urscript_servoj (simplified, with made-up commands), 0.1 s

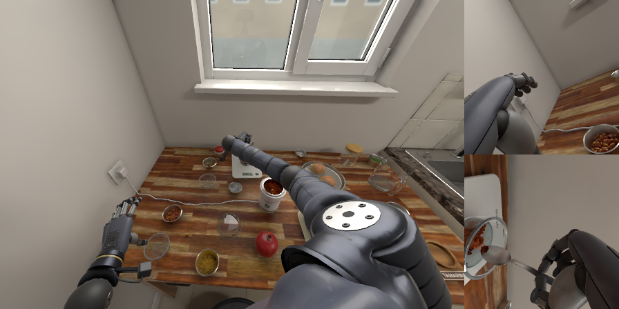R joints 43 38 -39 67 -11 -83 17, 604 -553 140, -33 -77 -55, 93 -37 -3, 0, tips 18 35 106, 19 53 108, 7 45 65, -10 42 58, -22 41 53. L joints 0 20 -28 124 2 -38 24, 497 44 173, 54 -37 -76, -73 24 -64, 96, tips 15 23 117, 21 -117 117, 4 -117 118, -13 -118 115, -27 -112 97. Torso joints 822. Base. Head -37 41. Camera 118 -51 681, 60 -45 -66, -60 -80 0
right: servoj([0.7462, 0.6715, -0.6780, 1.1648, -0.1960, -1.4523, 0.2929])
right: rq_move(255)
right: set_thumb([0.018, 0.035, 0.106])
right: set_index([0.019, 0.053, 0.108])
right: set_middle([0.007, 0.045, 0.065])
right: set_ring([-0.010, 0.042, 0.058])
right: set_little([-0.022, 0.041, 0.053])
left: servoj([-0.0051, 0.3458, -0.4931, 2.1690, 0.0322, -0.6545, 0.4222])
left: rq_move(0)
left: set_thumb([0.015, 0.023, 0.117])
left: set_index([0.021, -0.117, 0.117])
left: set_middle([0.004, -0.117, 0.118])
left: set_ring([-0.013, -0.118, 0.115])
left: set_little([-0.027, -0.112, 0.097])
set_torso([0.822])
set_base([0.000, 0.000, 0.0000])
set_head([-0.6403, 0.7171])

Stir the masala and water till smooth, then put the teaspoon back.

right: set_thumb([0.018, 0.039, 0.105])
right: set_index([0.019, 0.050, 0.106])
right: set_little([-0.021, 0.041, 0.053])
left: set_little([-0.028, -0.114, 0.095])
set_base([0.000, 0.000, -0.0001])
